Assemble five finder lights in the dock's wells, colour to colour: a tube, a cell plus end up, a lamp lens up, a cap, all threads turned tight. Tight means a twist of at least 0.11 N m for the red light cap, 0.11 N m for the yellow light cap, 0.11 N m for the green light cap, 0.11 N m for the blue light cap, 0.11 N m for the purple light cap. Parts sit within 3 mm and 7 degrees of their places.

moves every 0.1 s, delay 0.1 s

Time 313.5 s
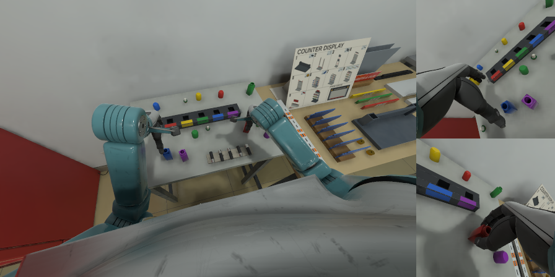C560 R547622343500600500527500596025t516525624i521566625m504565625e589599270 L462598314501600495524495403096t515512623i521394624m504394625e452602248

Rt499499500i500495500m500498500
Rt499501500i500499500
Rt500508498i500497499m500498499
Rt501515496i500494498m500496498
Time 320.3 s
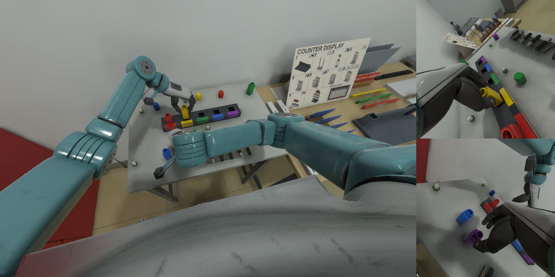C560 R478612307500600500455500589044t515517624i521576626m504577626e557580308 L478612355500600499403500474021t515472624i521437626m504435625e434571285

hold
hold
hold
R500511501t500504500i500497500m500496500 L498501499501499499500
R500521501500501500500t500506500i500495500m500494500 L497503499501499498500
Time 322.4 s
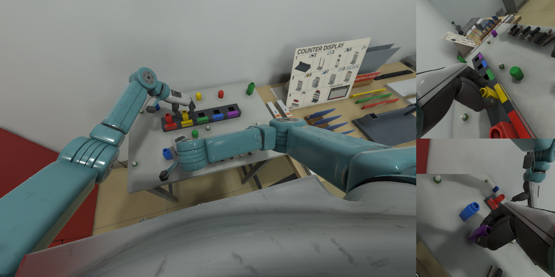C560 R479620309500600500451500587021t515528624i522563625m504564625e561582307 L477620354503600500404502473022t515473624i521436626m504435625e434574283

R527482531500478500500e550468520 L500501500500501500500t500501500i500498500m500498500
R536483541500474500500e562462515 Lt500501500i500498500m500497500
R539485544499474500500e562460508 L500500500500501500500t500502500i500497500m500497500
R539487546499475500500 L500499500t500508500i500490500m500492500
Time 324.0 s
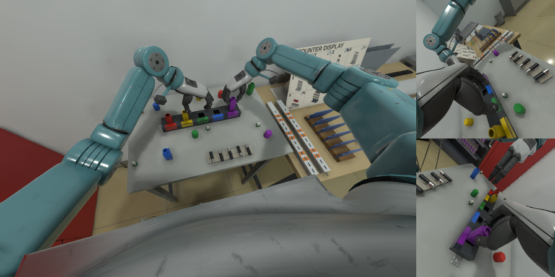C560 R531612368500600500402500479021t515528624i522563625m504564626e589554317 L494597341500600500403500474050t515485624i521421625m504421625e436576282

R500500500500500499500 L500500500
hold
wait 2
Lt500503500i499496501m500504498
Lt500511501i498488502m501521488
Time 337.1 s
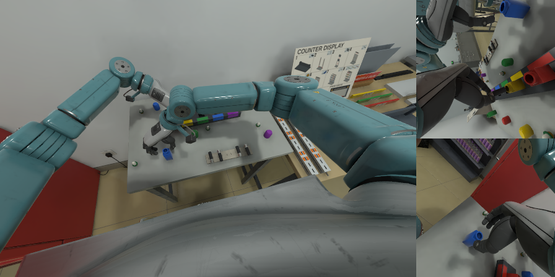C560 R462612308500600500403500475044t515517624i521576625m504576625e556561320 L477602355550569552431496572002t516467625i516443626m507455563e415562284

R501522502500503500500 L500504501497499497500
R501524502500503500500i500496500m500495500 L500506501
R500519501t500504500i500496500m500495500 L499507500501500498500
R500511500i500496500m500495500 L497508497506500494500
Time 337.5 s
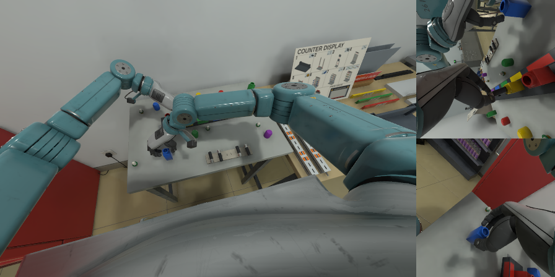C560 R462621309500600500402500478033t515522624i521571625m504570625e556565318 L477604355553568551431500572002t516467625i516443626m507455563e416563284

Rt500503500i500496500m500495500 L495509495511500490500
Rt500503500i500496500m500495500 L495510495511500490500
Rt500503500i500496500m500495500 L496511497508500492500
Rt500504500i500496500m500494499 L499511499
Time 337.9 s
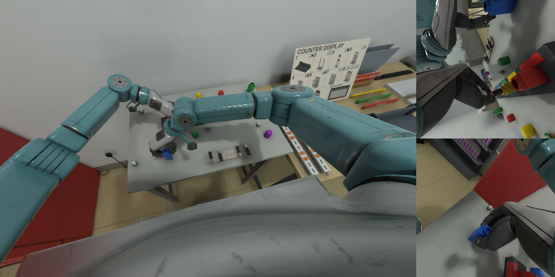C560 R462622308500600500402500478024t516526624i521566625m504564626e556566318 L476608353560554559431499572002t516467625i516443626m507455563e413571277

Rt500499500i500496500m500500499 L500510500
Rt499500500i500501500m500499499 L501508500e502499501
Rt500507498i500498499m500497499 L500506500
Rt501514497i500494498m500495499
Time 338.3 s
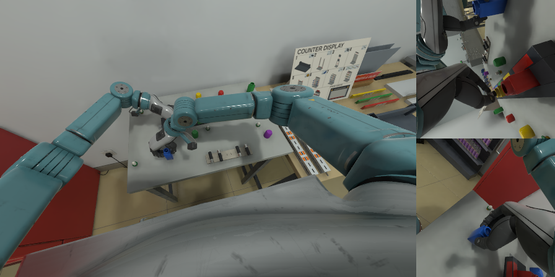C560 R462622309500600500402500478024t515525624i521565625m504563625e556566318 L476611354561552559431499572002t516467625i516443626m507455563e414572277

Rt501518495i499490497m500494498
Rt501516496m501493498
hold
hold
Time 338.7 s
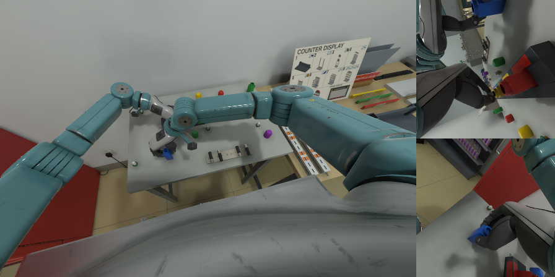C560 R462622309500600500402500478021t516527624i521564625m504563626e556566318 L476612354561553559431499572002t516467625i516443626m507455563e414572277

R510491503 Lt501496499i501505499
R522483509 Lt500501500i500501500
R536478519 L500500500500501500500i500499500
R545479527e544481505 Lt500501500i500499500
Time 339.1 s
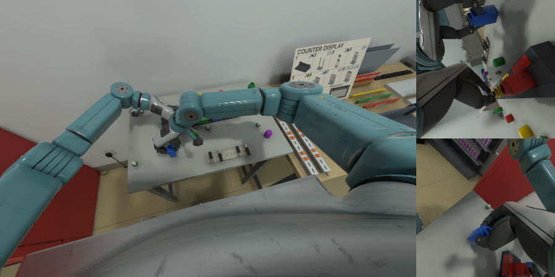C560 R470616312500600500402500478021t516527624i521564625m505563626e565562319 L476612353561553559431499572005t516468625i516442627m507455563e414572278

R549481534 L500500500500501500500t500502500i500498500
R549484537500499500500 Lt500503500i500497500
R548486540 L500499500t500507500i499490499m500500502
R547488543499499499500 L501498500499499501500t499508500i499489499m500503505
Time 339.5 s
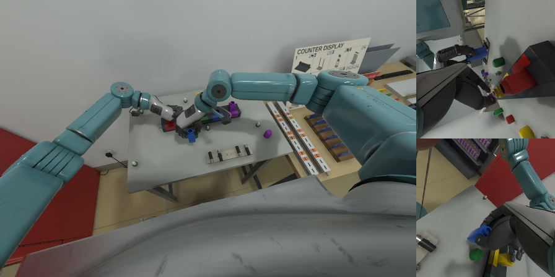C560 R491609328499600501403499478021t516527624i521564625m505563626e583556319 L475611353562553558432499573010t516472625i516438626m507455564e414572278

R545491545 L504493498495495505500t499505500m500501507
R543493546 L509490493490490509500t500501500i500497500m500500503
R540496547 L518491484482483514500t500499500m500500502
R536499548e502494501 L528496476475479518500m499500502
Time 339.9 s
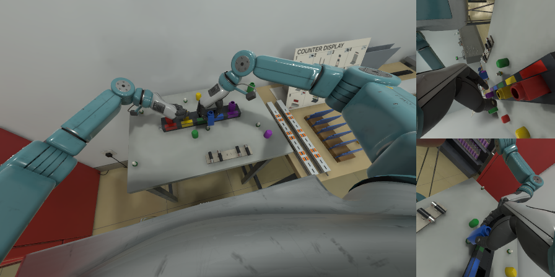C560 R509606347500600500403500477021t516527624i521564625m505563626e591553316 L479609350546568557422500563018t516476625i515430626m507457569e409569277

R524507548500499500500e487497506 L536501470470477519500
R511514544 L539506467467476517500m500500502
R497516527 L540510466465475514500m500500502
R489513510i500492498m500493497 L539512466464475511500m500500502
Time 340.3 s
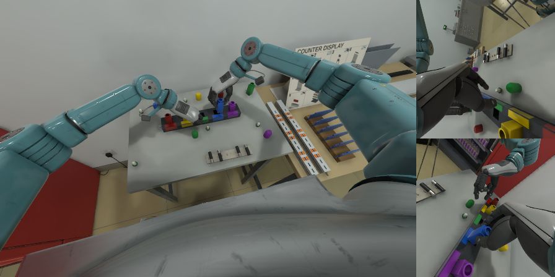C560 R515610363499600499403499476021t516527624i521564625m505563626e583553319 L493612336510595529406500533017t516476625i515430626m506457572e416561284

R490508501 L539514466463475507500m500500502e536499514
L537516468463475504500m500499502
L534518471463475501500
L529519474464476499500
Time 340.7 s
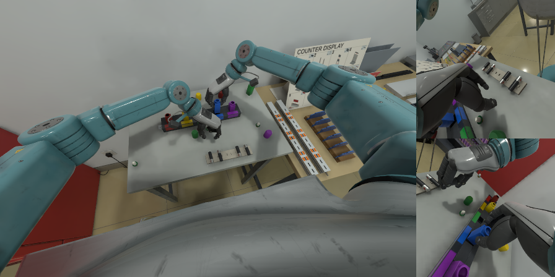C560 R513612364500600499403500476021t516527624i521564625m504562626e580554320 L510620319502596471400500493017t516476625i515430626m506456574e430564288

L520517482471481497500
L511513490479486496500
L504507496489492497500
hold
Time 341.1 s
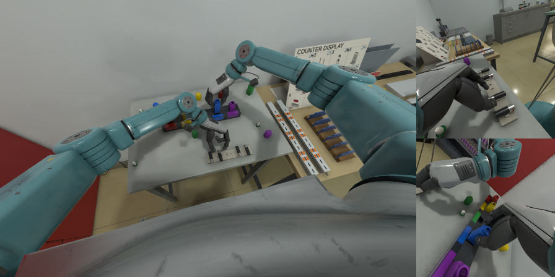C560 R513612364500600499403500476021t516527624i521564625m504562626e581554320 L515624314513585449403500476017t516476625i515431626m506456574e436570286

L500501500
hold
L500500500
R500501500501498500500 L500503500t500493500i500507500
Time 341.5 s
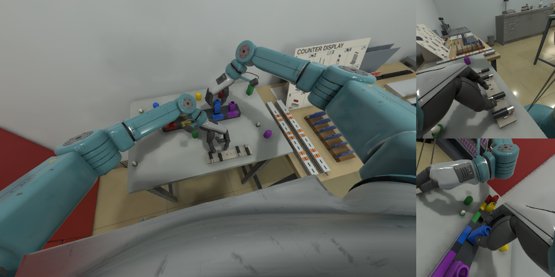C560 R513612364500600500403500476021t516527624i521564625m504562626e581554320 L515624314513585449403500476017t516476625i515431626m506456574e436571285

R500502500502496501500 L499509500500501500500
R500505500502495502500 L498513500500502500500t499494499i500507499
R501507500 L498512500t499494499i500508499
R501508500 L499508500
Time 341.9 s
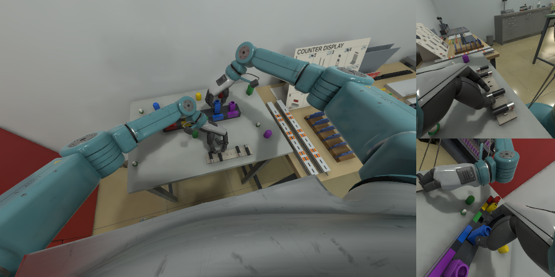C560 R513614364498600502404499471021t516527624i521564625m504562626e580556319 L514628314512585449403500478005t515468624i515439625m506456574e438572285

R500509500 L500504500
R500511500 Lt500499499i500502499
R500511500 Lt500493497i501508497m500500498
R500509500 Lt501487496i502513495m500500497
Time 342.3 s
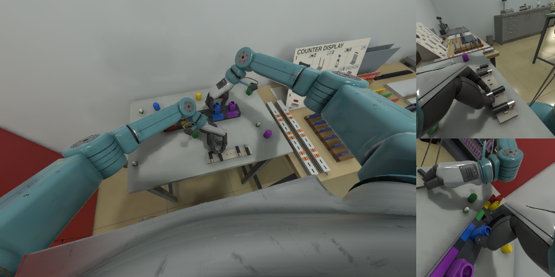C560 R513618364498600502404499471021t516527624i521564625m504562626e579558319 L514629314512585449403500478002t516467624i516442625m506456574e438572285

R499506500 Lt501485495i503515494m500500497
R499504500 Lm500500497
R500502500 Li502514495m500500497
Lm500500497
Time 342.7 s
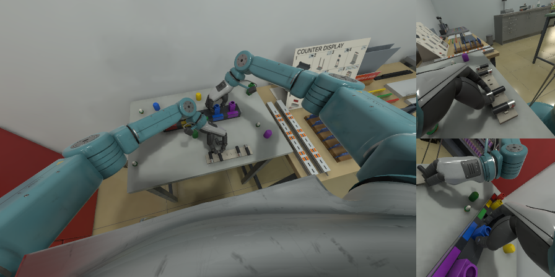C560 R513620364498600502404499471021t516527624i521564625m504562626e578558319 L514629314512585449403500477001t516465623i516443625m506456570e438572285

Lm500500497
Rm500492496
Lm500500497
hold
Rt501512497i500494498m500494497 L499500500m500500497
R500500500500501500500t500505499i500498499m500498499 L496491503
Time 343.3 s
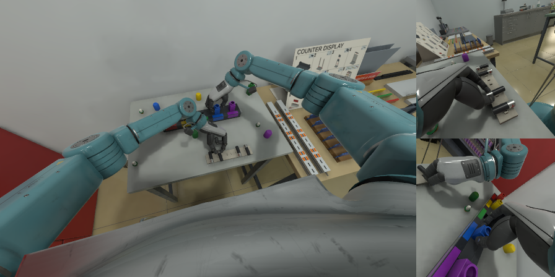C560 R513620364498600502404499471021t516527624i521564625m504562625e578558319 L514629314512585449403500478001t516465623i516443625m507456565e438572285

Rt500499500i500501500m500501500 L490481507m500499498
R500501500500501500500t500499500i500501500 L476474516t501491498i502509497m500499498e484483508
Rt500498500i500502500m500501500 L462472525t500496499i501505498e480479508
R500500500t500498500i500502500m500502500 L454473530505497502500
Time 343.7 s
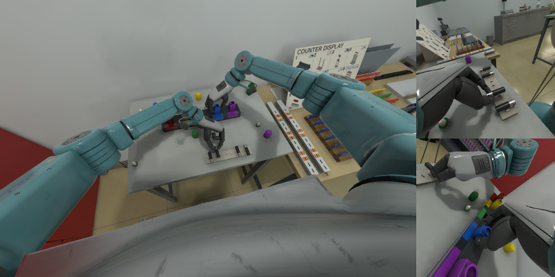C560 R513620364498600502404499472024t515525624i521565625m504564625e579559319 L507621319512585449403500478002t515466624i516443625m507455563e432566287

R500497500t500495500i500505500m500506500 L453475530511494504500t501494498
R500485500t500492500i500509500m500512500 L452476529520489508500m500500501
R500475501t500494500i500508500 L452477527527484511500
R505474505500515500500e520486499 L454479525532480515500
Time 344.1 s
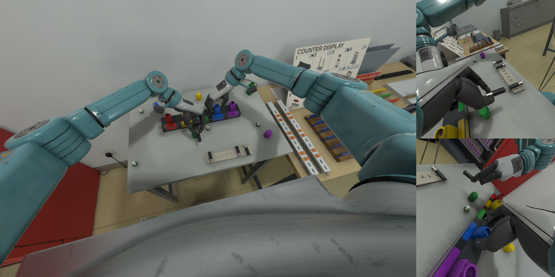C560 R513616364498600502404499472038t515519624i521572625m504573625e580556319 L487611332509595469406498466002t515466624i516442625m507455563e412558284

R512480511500532500500i500502500e534486493 L458482523533479519500t501493498i501508498
R521486517500542500500e538487489 L465485521532479522500t501491498i501509497
R525490521499545500500e533487489 L469488520530479525500t502489497i502511496m500500499
R528492524499546500500 L472492520528479527500t502488496i502512495
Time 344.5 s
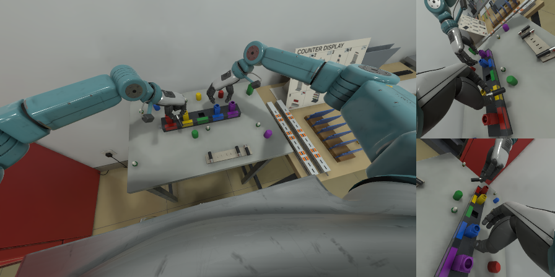C560 R519608369500600503402499517044t515517624i521576625m504577625e594551316 L469604344484598515422496438002t515466624i516443625m507455563e400548280

R529493527500546501500 L476496519526479529500t502486495i502513495
R531494528500546501500 L484499514521482526500t502485495i502514495
R532496528499546501500 L492502508515486520500
R532497529499546500500 L497503503508491512500
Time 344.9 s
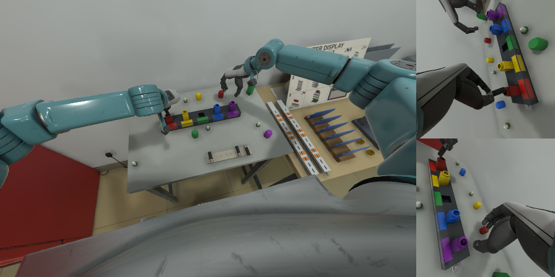C560 R531605380500600502433499574044t515517624i521576625m504577625e600547313 L459602351444575535443496418001t515465624i516443625m507455562e408550285

R531498529500546500500 L499502501
R531499528500546500500 Lt502491497i502509497
R531501528500546500500e482501509 Lt501495499i501505499
R530504527500546500500e475501512
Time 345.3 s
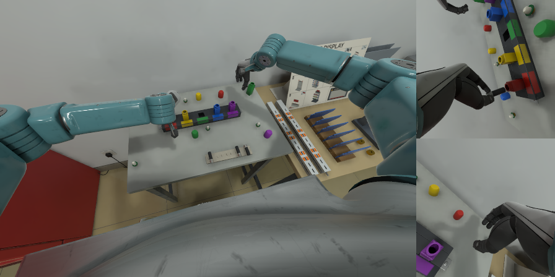C560 R545605392500600500492500600044t515517624i521576625m504577625e596548315 L458602351437570535448496415002t515465624i516443625m507455562e410551286

R529506526500546500500e468503514 Li500506498
R526510523500546499500e460505515 Lt501493498i500507497m500500501
R523513520500544499500
R515514513500535500500
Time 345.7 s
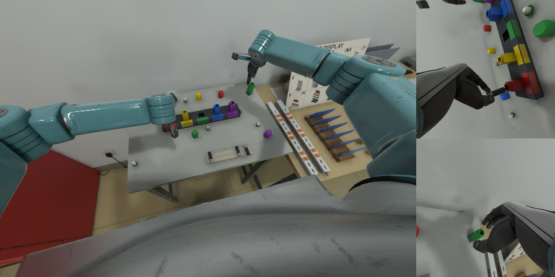C560 R557608403500600500555500584044t515517624i521576625m504577625e581549321 L458602351437570535448495415002t515466624i516443625m507455563e410551286

R507513506500524500500
R502509501500513500500
hold
hold
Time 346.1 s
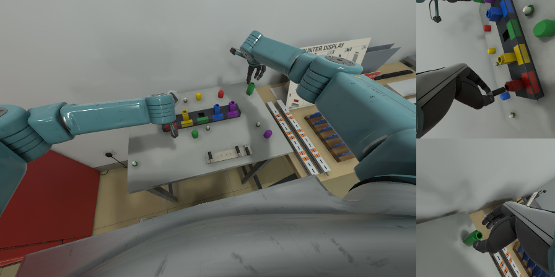C560 R560612405499600500577500563044t515517624i521576625m504577625e571551323 L458602351437570535448495415002t515466624i516443625m507455563e410551286

hold
R501512499499501499500t500505500i500496500m500495500 L501502499501500498500
R501523499499503499500 L501505499502500496500
R501526499500503499500t500505500i500496500m500495500 L500507499
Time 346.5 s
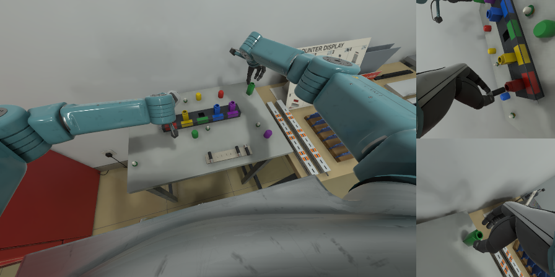C560 R560615405500600500578500562039t515520624i521574625m504574625e567553323 L458603351439570535448497415002t515466624i516443625m507455563e409552285

R500520500t500504500i500496500m500495500 L501508499501500500500
R500511500t500504500i500496500m500495500 L504508498504500507500
Ri500496500m500495500 L506509497508500513500
Rt500504500i500496500m500495500 L506510497507500513500
